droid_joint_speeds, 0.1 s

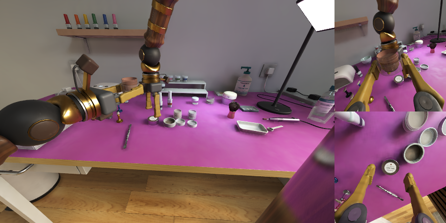R joints 121 10 0 87 -9 -33 -81, 515 -304 64, 0 1 -100, -98 18 0, 72. L joints 49 10 107 89 44 5 5, 480 -202 183, 34 -94 1, -94 -34 1, 51. Torso joints 435. Camera 157 -61 282, 65 -60 -47, -67 -74 1

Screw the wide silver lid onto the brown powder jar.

[-0.24, 0.02, 0.02, -0.12, -0.01, 0.11, -0.01, 0.28, 0.01, 0.00, -0.01, -0.01, 0.01, -0.01, 0.00, 0.61, 0.000]
